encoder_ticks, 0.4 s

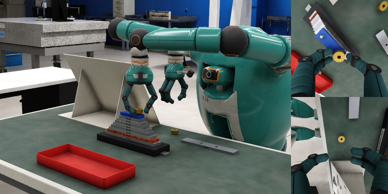R joints 111 49 -75 129 -79 85 -88, 317 -48 123, -1 0 -100, 98 18 -1, 47, tips 0 -33 129, 12 32 131, -12 31 130. L joints 115 35 -81 76 -78 87 -149, 527 1 136, 1 -1 -100, -83 56 -1, 32, tips 0 25 145, 12 -24 146, -12 -25 146. Torso joints 448. Base. Camera 1454 1155 499, -62 -75 -21, -77 64 1
3307,2610,1196,3511,1149,3014,1050,47,0,-33,129,12,32,131,-12,31,130,3351,2444,1122,2915,1161,3042,356,32,0,25,145,12,-24,146,-12,-25,146,448,0,0,2048

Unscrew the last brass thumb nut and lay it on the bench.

3307,2610,1196,3511,1149,3015,1050,47,0,-33,129,12,32,130,-12,31,130,3351,2443,1122,2913,1162,3043,358,24,0,20,145,12,-20,146,-12,-20,147,448,0,0,2048
